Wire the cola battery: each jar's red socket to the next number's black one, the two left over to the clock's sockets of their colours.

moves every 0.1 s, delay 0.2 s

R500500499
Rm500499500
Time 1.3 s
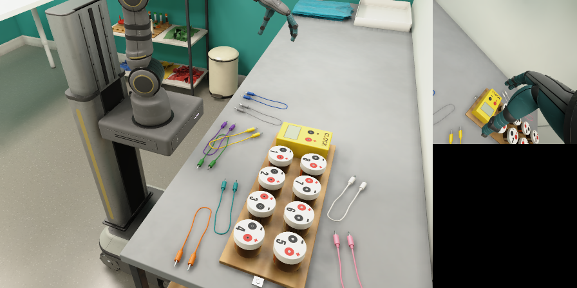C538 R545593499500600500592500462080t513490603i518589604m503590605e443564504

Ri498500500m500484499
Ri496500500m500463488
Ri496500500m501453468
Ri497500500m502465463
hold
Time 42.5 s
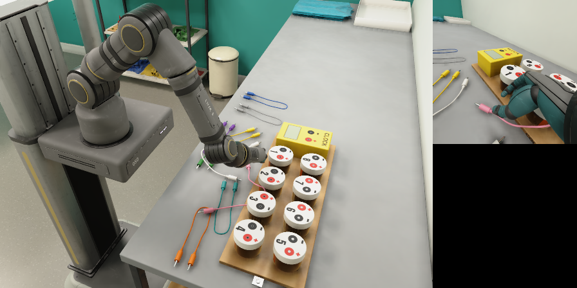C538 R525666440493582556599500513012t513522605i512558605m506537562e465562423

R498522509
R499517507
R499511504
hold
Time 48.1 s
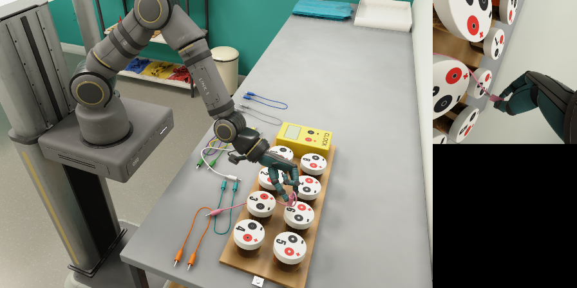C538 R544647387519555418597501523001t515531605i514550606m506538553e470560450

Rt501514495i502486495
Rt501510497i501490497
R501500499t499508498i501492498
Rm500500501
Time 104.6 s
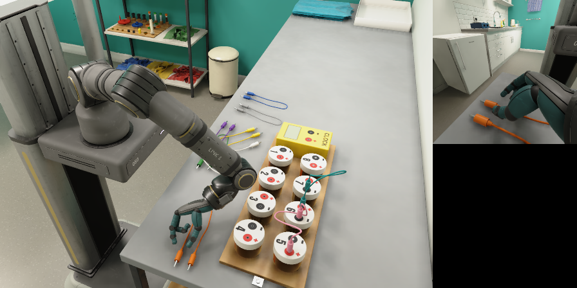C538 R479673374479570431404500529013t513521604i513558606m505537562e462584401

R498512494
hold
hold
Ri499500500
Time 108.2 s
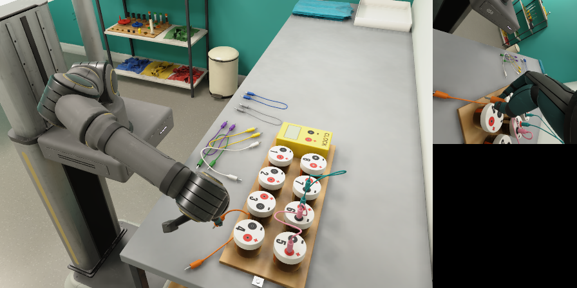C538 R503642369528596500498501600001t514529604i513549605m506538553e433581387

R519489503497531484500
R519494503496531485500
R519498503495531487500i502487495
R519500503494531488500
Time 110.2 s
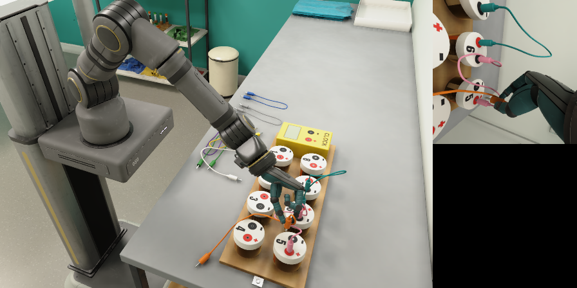C538 R540644369499572430600499498001t514529604i513549605m506538553e455557417

Rt500509497i502491497
Rt500505499i501495499
hold
Ri501494498m500500501
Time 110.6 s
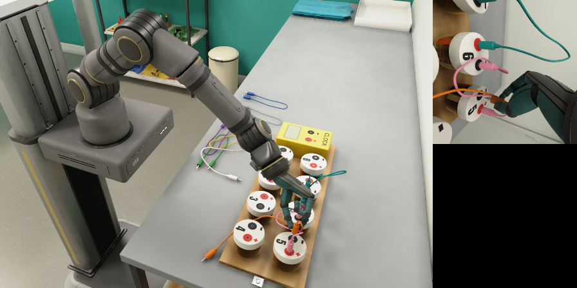C538 R544649369491572431599500487002t514529604i514549605m506538553e463563419

Rt500506498i501493498
R500501500500500499500
R499502501498500495500
R498503501497500491500
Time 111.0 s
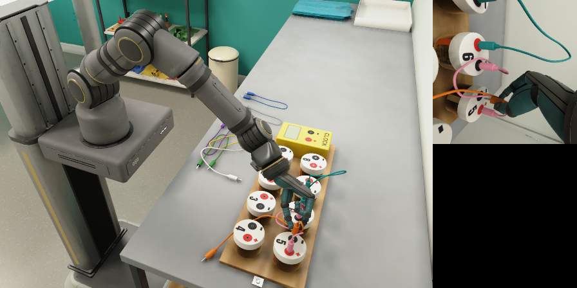C538 R544649369491572431599500487002t513528604i514549605m506538553e464563419

R498505502497500491500
R499506501
R499507501
R500508500
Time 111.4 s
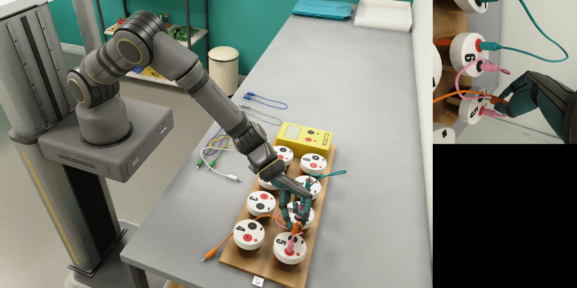C538 R544650370496571429599493487002t513528604i514549605m506538554e463564418

hold
hold
hold
hold
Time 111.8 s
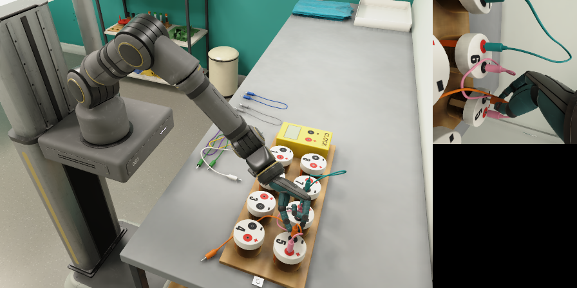C538 R544653370497570429599491487002t513528604i514549605m506538554e464565417

R499500500t501508498i501492497
R499501500t501511497i502489496
R498505500
R499509500i501489496m500500499
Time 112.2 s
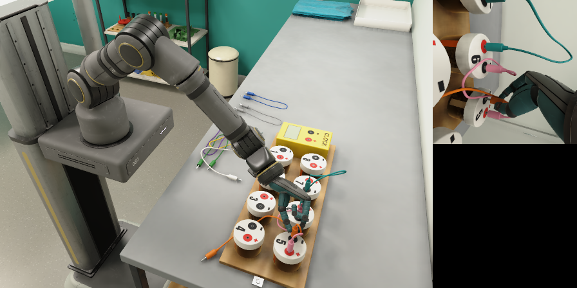C538 R544653370497570429599491487002t513528604i514549605m506538554e464565417

R499510500t501511496
R499509499t501514496i501486495
R499507499t502516494i503484493
Rt503519493i504481492
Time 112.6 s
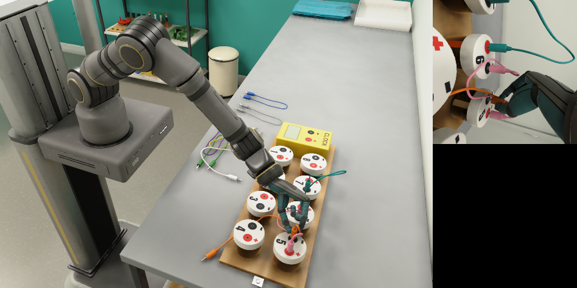C538 R543654370497570429599491487001t512529604i513549605m506538553e464566416

R499504499t503521491i504479490
Rt504523490i505477489
Rt504524489i505476488
hold
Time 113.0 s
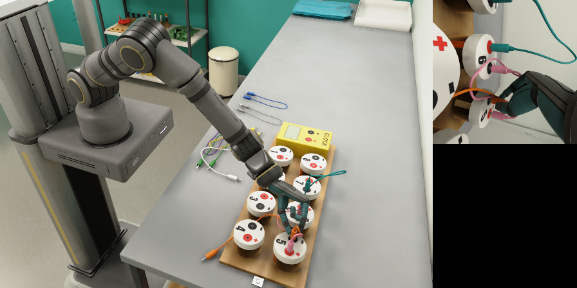C538 R543655370498570429599491487000t511530604i513549605m506538553e465566416

hold
Rt504516494i503483493m500500502
Rt503502499i501497498m500499506
Rt502492501i500507500
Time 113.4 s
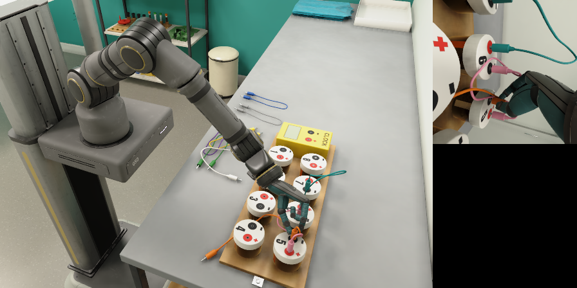C538 R543655370498570429599491487000t511531604i513549605m506538553e465566416

Rt502491501i500508500m500499507
Rt501491501i499508501
Rt500495500i499506500
Rt500499500i499504500
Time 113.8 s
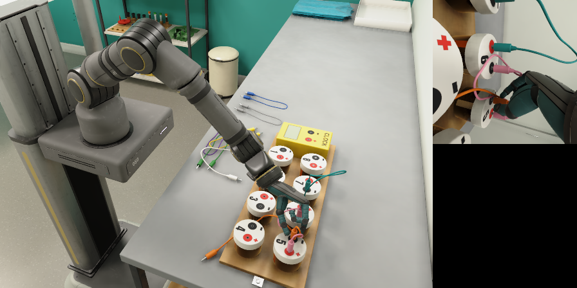C538 R543656370497570429599491487009t513524605i513555605m506536560e465567416

hold
R500498502
R500495504
R500489510i500499500
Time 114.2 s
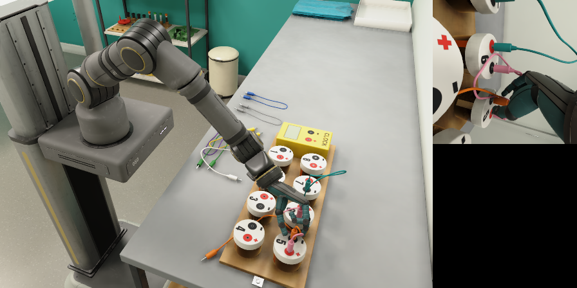C538 R543656370497570429599491487014t513521605i512560605m506536562e465567416

R500483517
R501476526i500498500
R501470533i500498500
R501465541
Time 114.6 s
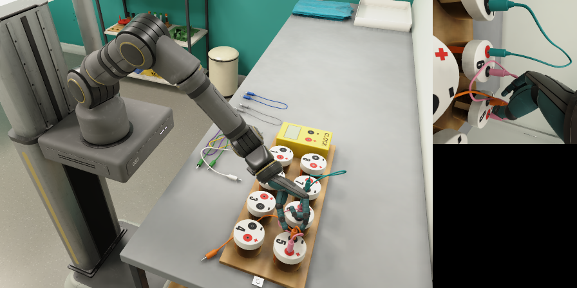C538 R543653373497570429599491487013t513521605i512559605m506536562e464565418

R501462545
R500458544
R500457538
R500457528
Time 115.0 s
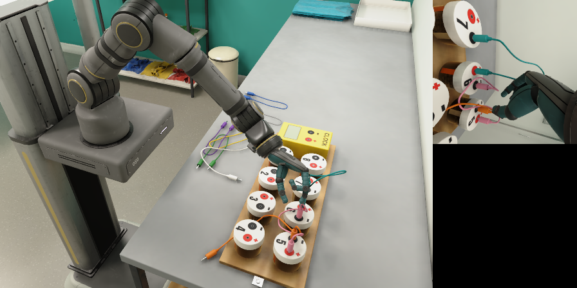C538 R544642385497570429599491487013t513521605i512558605m506536562e462558424

R500461518
R500473508
R500485503
hold
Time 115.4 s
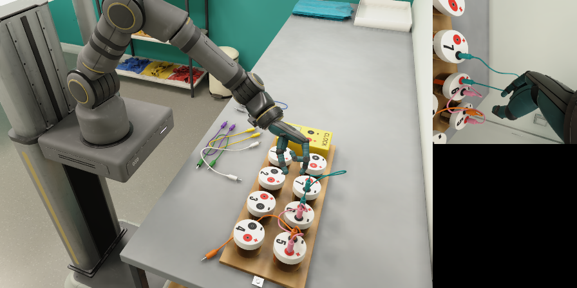C538 R544630394497570429599491487013t513521605i512558605m506536562e456551431

R500498500
hold
hold
B500499500
B500492500
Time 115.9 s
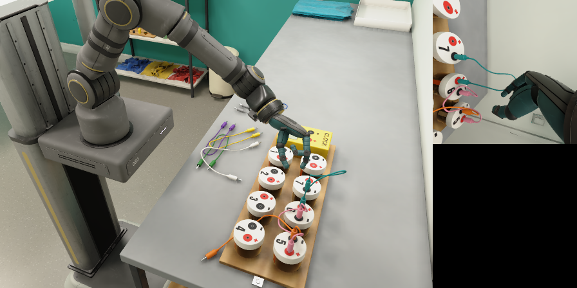C538 R544627394497570429599491487013t513521605i512558605m506536562e455550432

B499479500
B499463499
B498449499
B498440499
